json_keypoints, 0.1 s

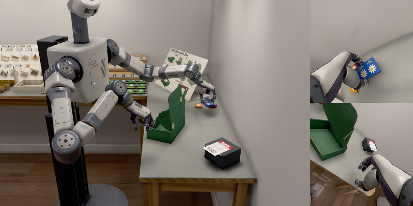R 394 -123 950, 0 0 -100, 94 34 0, 36, tips 15 21 124, 24 72 125, 6 72 125, -10 40 66, -22 39 60. L 605 423 886, -1 1 -100, -84 -54 0, 50, tips 15 -15 124, 24 -80 125, 6 -80 125, -10 -42 56, -22 -42 51. Base. Camera 823 -1222 1594, -29 87 -40, 95 31 0
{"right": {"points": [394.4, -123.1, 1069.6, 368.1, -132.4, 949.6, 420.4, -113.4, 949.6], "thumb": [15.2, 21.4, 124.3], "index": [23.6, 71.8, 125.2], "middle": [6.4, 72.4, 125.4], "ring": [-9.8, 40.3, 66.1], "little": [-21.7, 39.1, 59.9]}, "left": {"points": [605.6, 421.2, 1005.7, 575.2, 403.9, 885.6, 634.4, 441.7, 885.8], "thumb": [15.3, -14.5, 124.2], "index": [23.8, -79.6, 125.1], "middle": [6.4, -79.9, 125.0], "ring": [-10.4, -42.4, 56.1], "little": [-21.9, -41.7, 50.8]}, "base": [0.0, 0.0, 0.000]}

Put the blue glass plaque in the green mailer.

{"right": {"points": [394.0, -123.1, 1069.7, 367.6, -132.6, 949.7, 420.3, -113.4, 949.7], "thumb": [15.3, 21.0, 124.4], "index": [23.6, 71.9, 125.2], "middle": [6.4, 72.6, 125.4], "ring": [-9.9, 40.3, 66.2], "little": [-21.1, 39.3, 59.8]}, "left": {"points": [597.5, 417.0, 1011.3, 571.1, 409.2, 891.2, 622.6, 429.6, 891.4], "thumb": [17.2, -42.4, 118.1], "index": [22.7, -65.1, 123.1], "middle": [5.4, -65.4, 121.8], "ring": [-10.2, -42.2, 56.2], "little": [-21.2, -40.8, 51.2]}, "base": [-0.1, -0.1, 0.000]}
